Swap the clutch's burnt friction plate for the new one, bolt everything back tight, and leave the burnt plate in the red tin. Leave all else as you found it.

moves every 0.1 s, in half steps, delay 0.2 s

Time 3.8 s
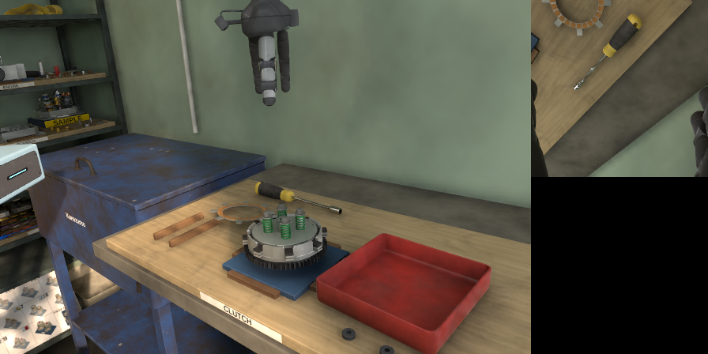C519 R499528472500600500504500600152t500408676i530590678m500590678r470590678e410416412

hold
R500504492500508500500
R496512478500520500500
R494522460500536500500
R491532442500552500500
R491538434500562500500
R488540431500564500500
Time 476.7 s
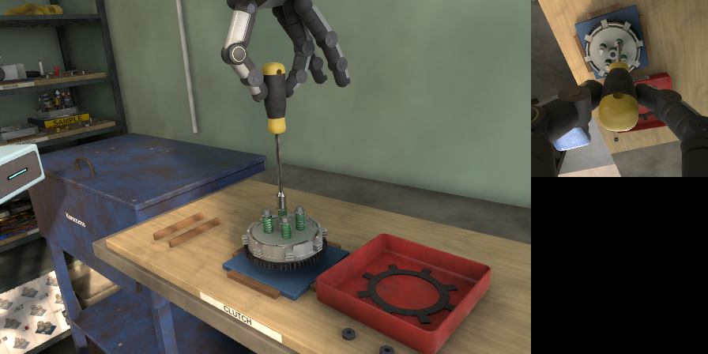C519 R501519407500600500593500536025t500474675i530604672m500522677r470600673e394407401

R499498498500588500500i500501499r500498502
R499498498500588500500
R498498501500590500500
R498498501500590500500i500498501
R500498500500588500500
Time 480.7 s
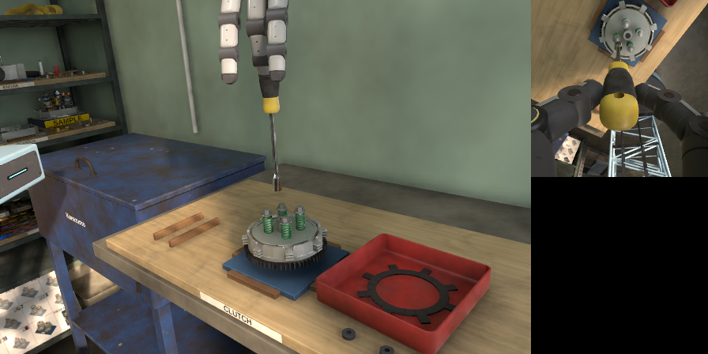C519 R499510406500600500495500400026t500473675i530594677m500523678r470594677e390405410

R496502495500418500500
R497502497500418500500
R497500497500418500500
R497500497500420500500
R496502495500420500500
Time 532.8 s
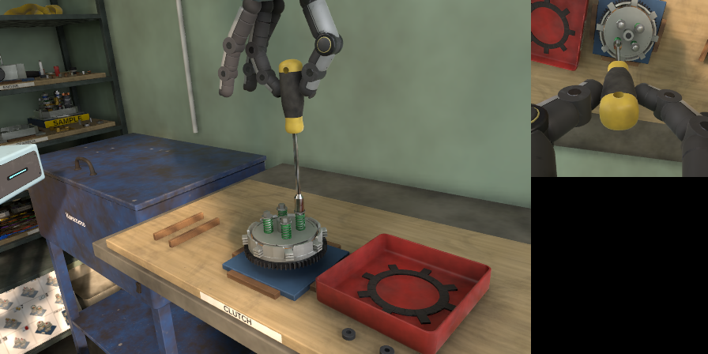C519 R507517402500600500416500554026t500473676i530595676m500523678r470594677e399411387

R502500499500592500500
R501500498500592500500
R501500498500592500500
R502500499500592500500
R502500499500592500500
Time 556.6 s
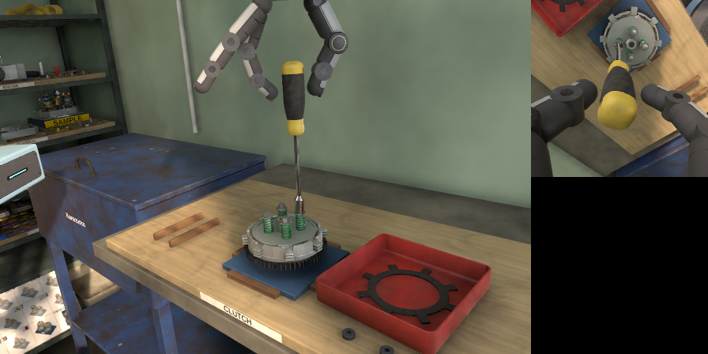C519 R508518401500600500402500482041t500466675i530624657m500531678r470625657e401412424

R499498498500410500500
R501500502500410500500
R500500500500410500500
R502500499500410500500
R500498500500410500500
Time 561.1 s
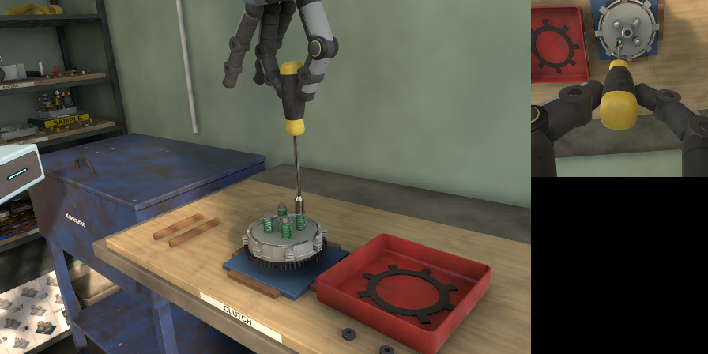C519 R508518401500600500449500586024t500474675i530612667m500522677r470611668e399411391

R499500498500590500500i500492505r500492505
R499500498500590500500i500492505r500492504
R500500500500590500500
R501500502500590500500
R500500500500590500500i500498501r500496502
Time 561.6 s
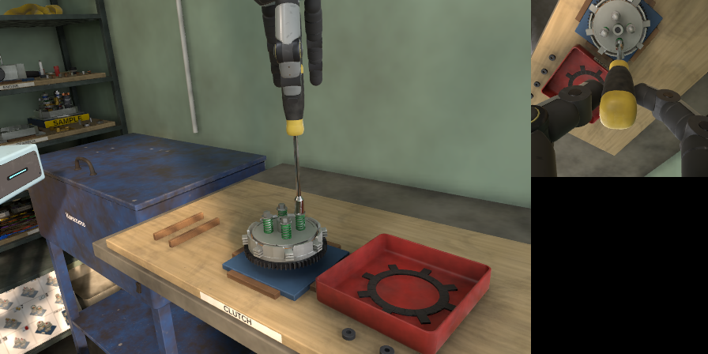C519 R508518401500600500528500596024t500474675i530601674m500522677r470599674e399410396

R499500498500592500500
R499500498500592500500
R500500500500590500500
R500500500500590500500
R500500500500590500500
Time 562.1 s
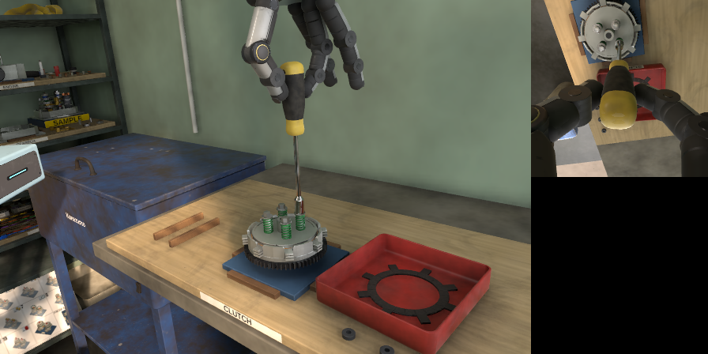C519 R508518401500600500589500545024t500474675i530599675m500522677r470595676e399410402

R500500500500590500500
R500500500500590500500
R499498498500590500500
R499498498500590500500
R500500500500590500500
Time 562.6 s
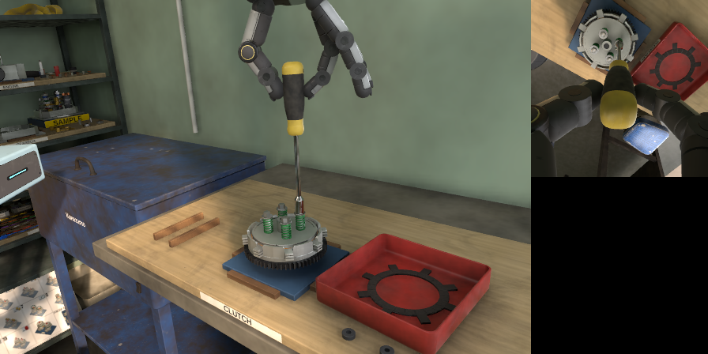C519 R508518401500600500594500466024t500474675i530599675m500522677r470595676e400410406

R500500500500590500500
R499498498500590500500
R499498498500590500500
R498500501500590500500
R498498501500590500500
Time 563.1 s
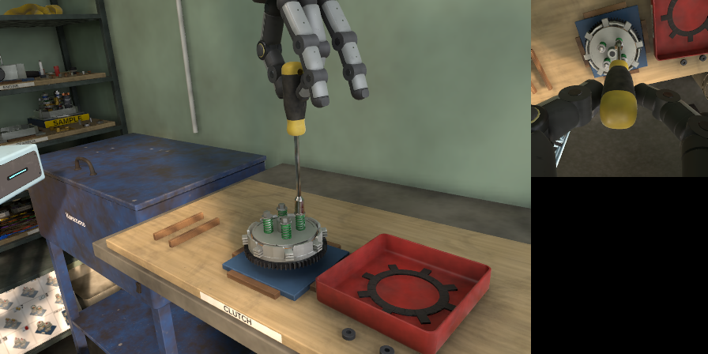C519 R508518401500600500539500408024t500474675i530599675m500522677r470595676e400410411

R500498500500592500500
R500498500500592500500
R500498500498590501500
R498498499498590501500
R500498500499590498500
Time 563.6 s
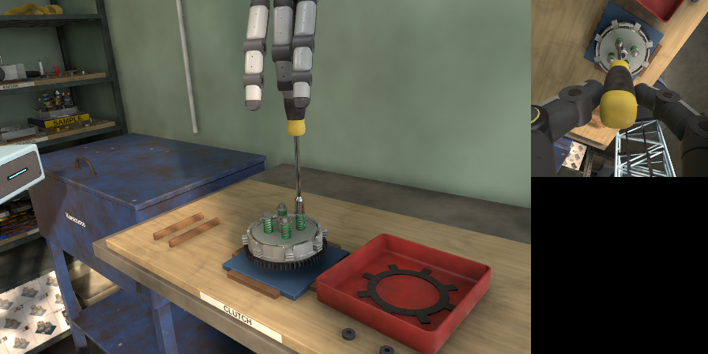C519 R508518401499600500459500409024t500474675i530599675m500522677r470595676e401411417

R500498500499590498500
R498498501500590500500
R498498501500590500500
R500498500500584500500t500510497i500499500m500485495
R500498500500554500500t500504499m500495498
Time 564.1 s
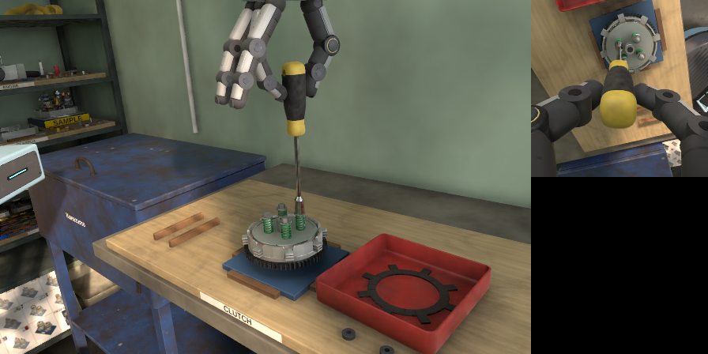C519 R508519401500600500406500467024t500474675i530599675m500522677r470595676e401411423

Rt500499500i500501500m500501500
Ri500501500
Rt500499500
R500500500500500500500t500499500m500500499
Rt500497500m500502500
Rt500493500i500508495m500507500r500510495
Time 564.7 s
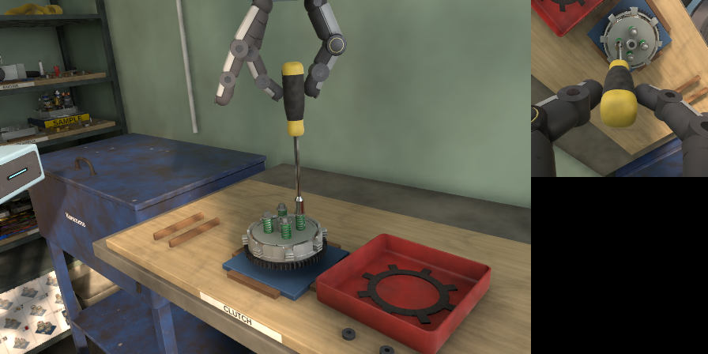C519 R508518401500600500400500491028t500472676i530599675m500524678r470595676e401412425

Ri500514491m500507500r500517491
Rt500497500i500519487m500505500r500517490
Ri500515489r500515490
Ri500512491r500511491
Ri500507494r500510491
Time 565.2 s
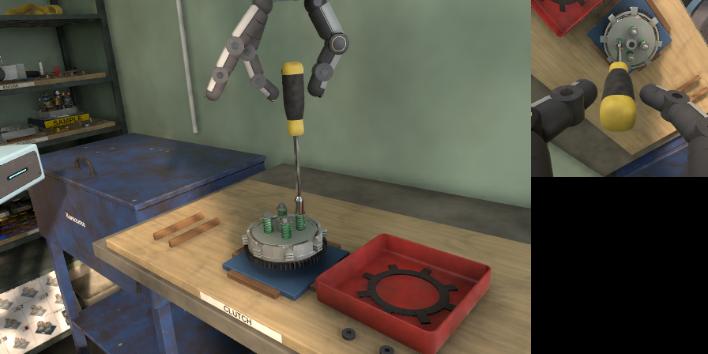C519 R508518401500600500400500491041t500466676i530617663m500531678r470613666e401412425

Ri500504496r500507494
Ri500501499r500505496
Ri500505496
R500500500500492500500i500505496
R500500500500460500500
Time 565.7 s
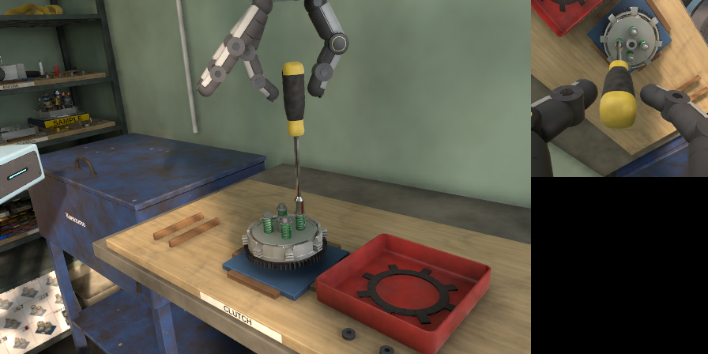C519 R508518401500600500400500491041t500466676i530622660m500531678r470624657e401412425

R499500498500428500500
R499498498500412500500
R502498499500408500500
R502500501500408500500
R502502499500410500500
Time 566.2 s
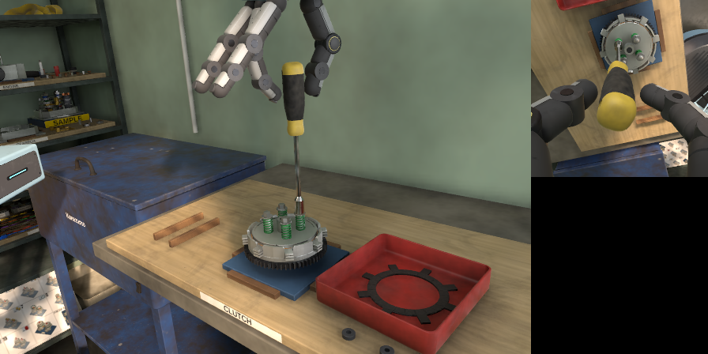C519 R508518401500600500423500436041t500466676i530623658m500531678r470624657e401411420

R500500500500410500500
R500498500500410500500
R500498500500410500500
R500500500500410500500
R500500500500408500500
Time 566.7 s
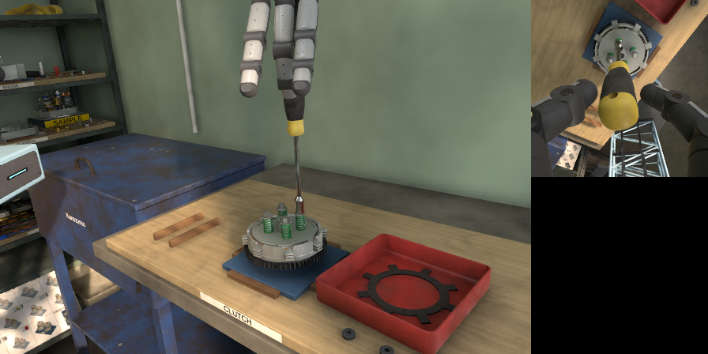C519 R508518401500600500494500400041t500466676i530623658m500531678r470624657e400410415

R500500500500408500500
R500500500500410500500
R500500500500410500500
R501500502501410502500
R501500502501410502500
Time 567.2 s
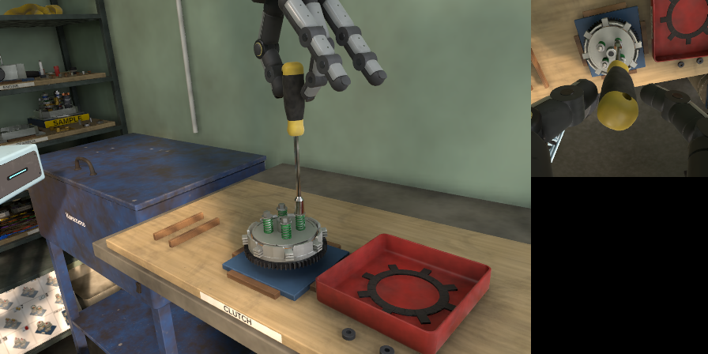C519 R508518401500600499570499428041t500466676i530623658m500531678r470624657e400410409

R500500500500410500500
R500500500500410500500
R500500500500408500500
R501502502500408500500
R498500501500410500500
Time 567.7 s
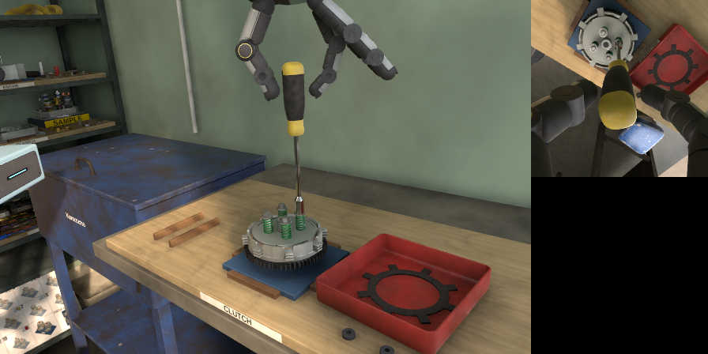C519 R509518401500600499600500502041t500466676i530623658m500531678r470624657e400410404

R498498501501410502500
R500500500501410502500
R500502500500410500500
R498500501500410500500
R498498501500410500500
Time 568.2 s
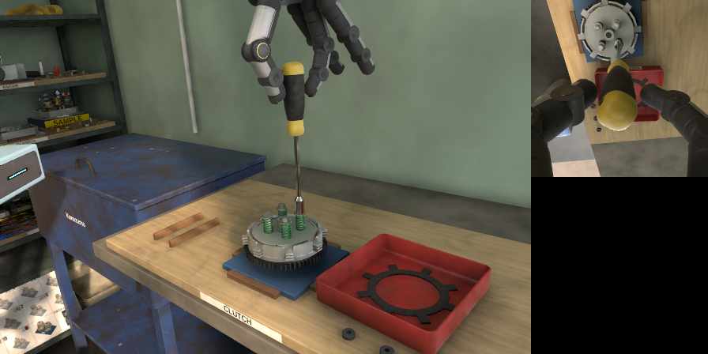C519 R508519401500600500566500575041t500466676i530623658m500531678r470624657e400410399

R500500500500410500500t500504500m500497500
R499500498500408500500t500508500m500493500
R499500498500422500500t500507500m500494500
R500500500500456500500t500503499i500500499m500495499r500499501
Rt500508498i500497502m500488497r500495505
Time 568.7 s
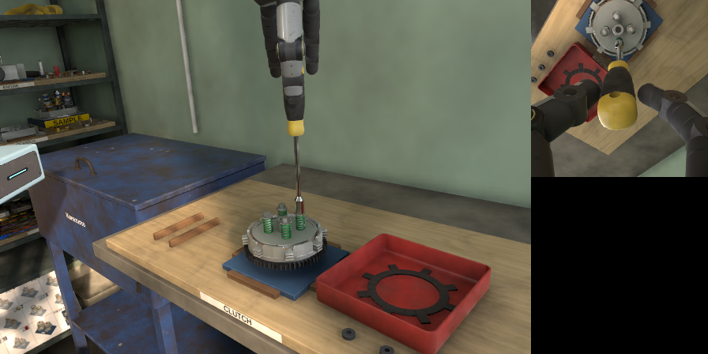C519 R508518401500600500493500600031t500472676i530623658m500526678r470624657e399410394

Rt500513496i500494505m500480493r500493506
Rt500514496i500494505m500480493r500492507
R499498498500514500500t500519493i500496503m500472488r500492506
R500498500500548500500t500528488i500497502m500459479r500494504
R500500500500576500500t500528487i500496502m500458478r500495503
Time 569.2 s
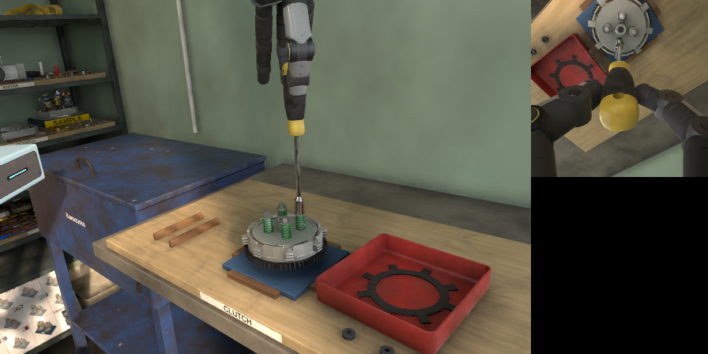C519 R508518401500600500490500600026t500474675i530613666m500523677r470615665e399410394

R500500500500588500500t500530487i500495503m500457477r500493504
R499500498500590500500i500493504r500492505
R499500498500590500500i500492505r500492505
R500500500500590500500i500493504r500493504
R500500500500590500500i500494503
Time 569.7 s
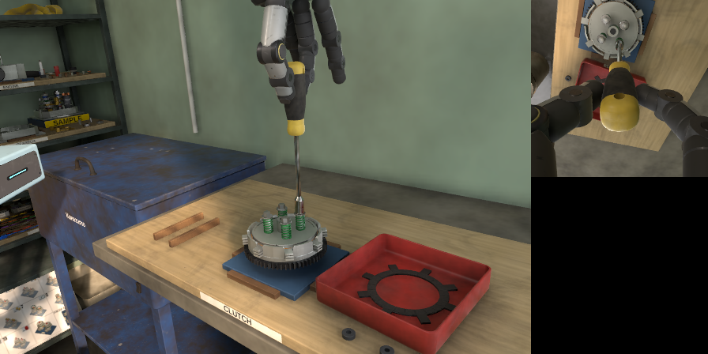C519 R508518401500600500561500579025t500475675i530605672m500523677r470604672e399410399

R500500500500590500500
R500498500500590500500i500496502r500497501
R499498498500590500500
R499500498500590500500i500497501r500497501
R499500498500590500500r500497501
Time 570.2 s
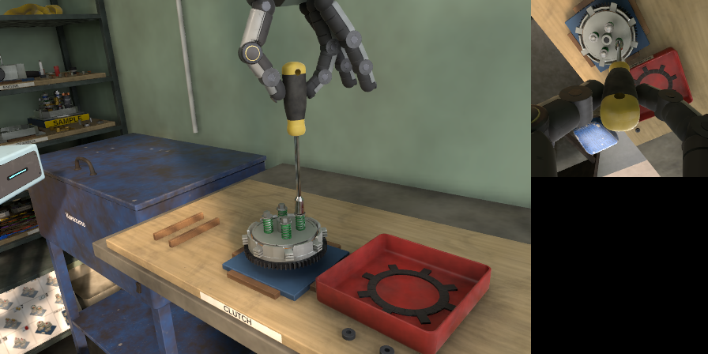C519 R508519401500600500600500510025t500475675i530598675m500523677r470598675e400410404

R500498500500590500500
R500498500500588500500i500499500
R500498500500588500500
R498498501500590500500
R498498501500590500500
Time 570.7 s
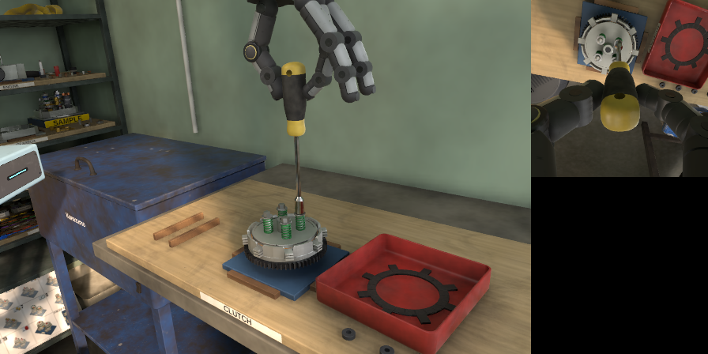C519 R508519401500600500576500435025t500475675i530595676m500523677r470595676e400410409

R498498501500590500500
R499498498500590500500
R500498500500590500500
R500498500500590500500
R500498500499590498500
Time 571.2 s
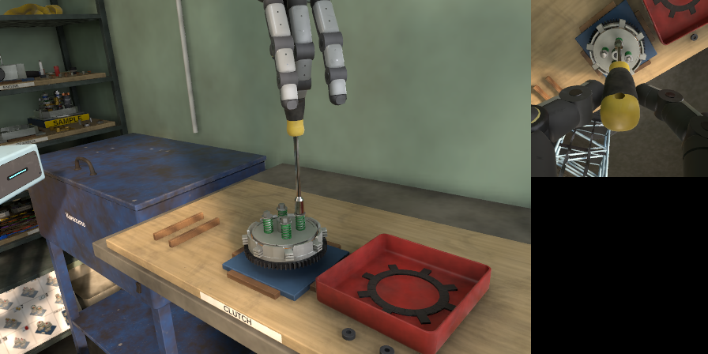C519 R508519401500600500505500400025t500475675i530595676m500523677r470595676e400410414

R498498499499590498500
R498498499500592500500
R500498500500578500500
R500498500500546500500
hold
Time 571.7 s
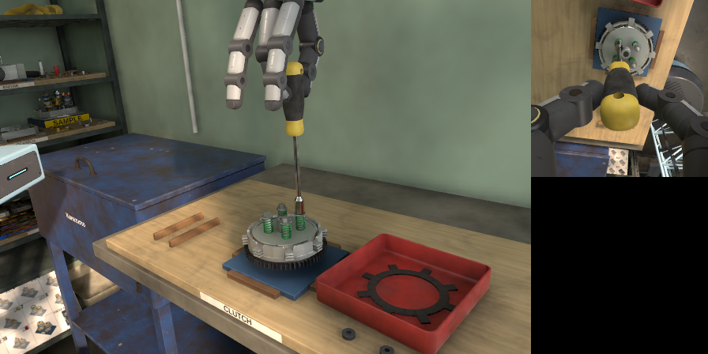C519 R508519401500600500434500425025t500475675i530595676m500523677r470595676e401411419

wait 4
R499496498
hold
hold
R498496499500486500500
R498496499500472500500t500525490i500499501m500463482r500499501
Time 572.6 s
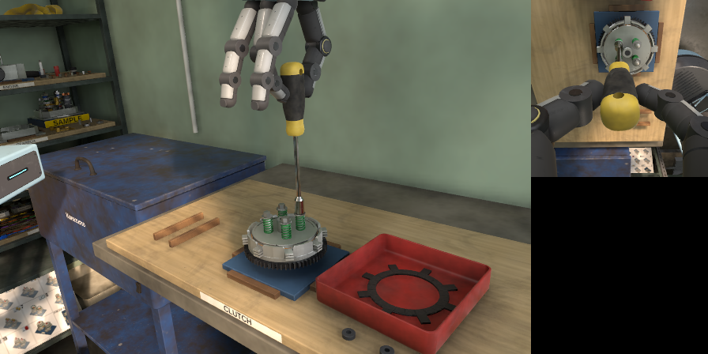C519 R508519401500600500430500429025t500475675i530595676m500523677r470595676e401411419

R499490498500478500500t500519493i500498501m500470488
R500484500t500515495i500499501m500476491
R501478502t500513496m500479493r500499500
R501472502500498500500t500511497m500482494
R502464508501486502500t500510497m500483494r500500499
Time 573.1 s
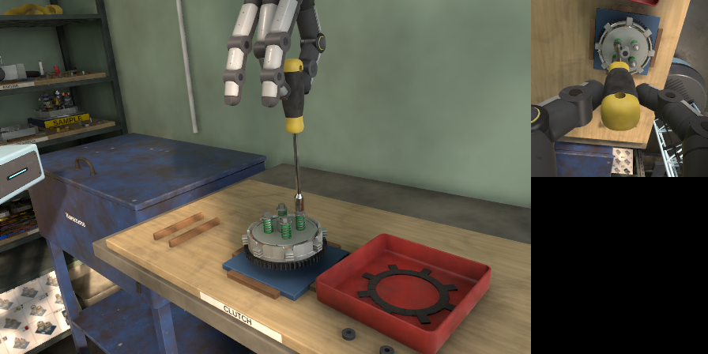C519 R508517401500600500441500420026t500475675i530594677m500524678r470594677e400410418

R505464517502470501500t500509497m500485495
R509478531503448503500m500486495
R512494540502432506500t500508498r500501500
R515502544500424506500i500500499m500487496
R515504545502422506500
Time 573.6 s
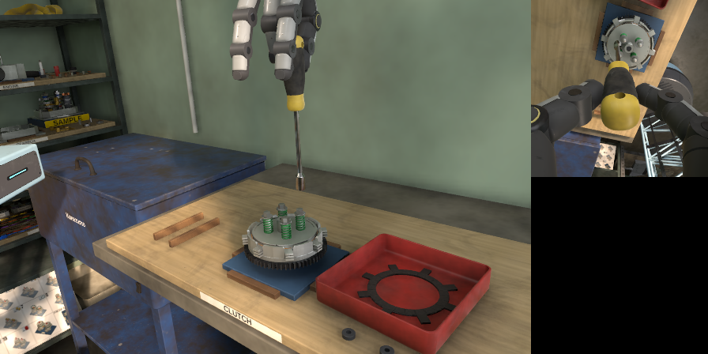C519 R509509405498600501465500406027t500474676i530594677m500524678r470594676e400411417

R513506544502420506500
R515512544499420504500i500501500m500488496
R515518545499422504500t500508498
R514522546497422505500
R514528546497422505500
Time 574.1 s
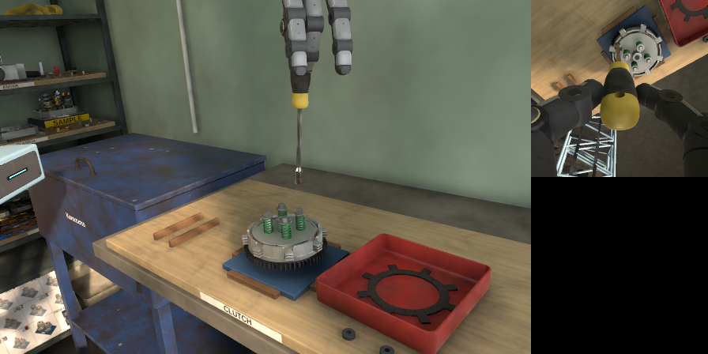C519 R513511417494600497535500406027t500474676i530594676m500524678r470594676e406414418

R514530546497420503500
R512530547497420503500
R512530547497422503500
R514530546494422502500
R511532545494422502500
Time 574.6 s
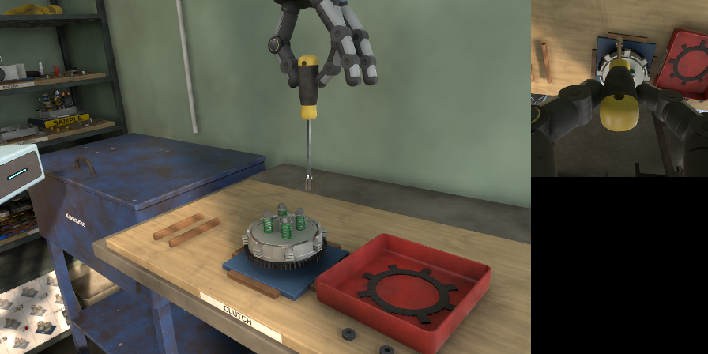C519 R516519429494599490588500453027t500474676i530595676m500524678r470594676e411417421

R511530545494420500500
R511530545496420499500
R512528547496422499500
R511530545495422497500
R512532542495422497500
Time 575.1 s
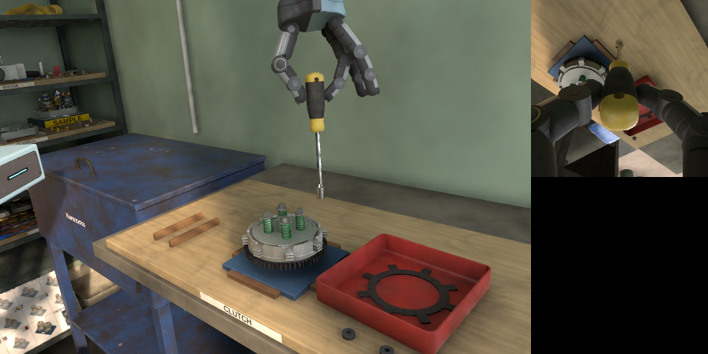C519 R520527441503599484598500522027t500474676i530595676m500524678r470594676e413419422

R509532539497428497500
R508538529497446497500
R503544518499468498500
R491538517499486498500
R477528521502496499500
